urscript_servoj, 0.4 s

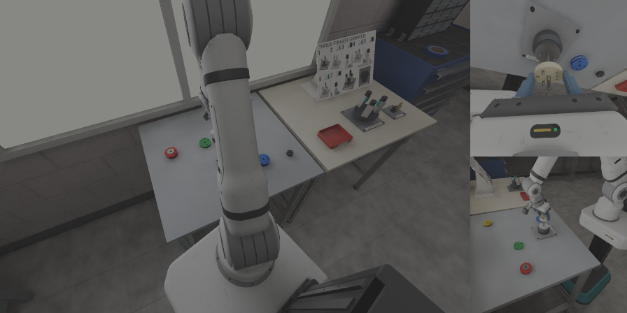R joints 26 30 120 -19 52 -23, 374 -217 124, -42 -9 -90, 21 -98 0, 57. Torso joints 532. Camera -19 103 755, 46 -38 -80, -64 -77 0
servoj([0.4505, 0.5310, 2.0895, -0.3386, 0.9062, -0.4051])
rq_move(124)
set_torso([0.532])

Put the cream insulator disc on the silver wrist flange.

servoj([0.4506, 0.6351, 2.0915, -0.3705, 0.8055, -0.3567])
rq_move(151)
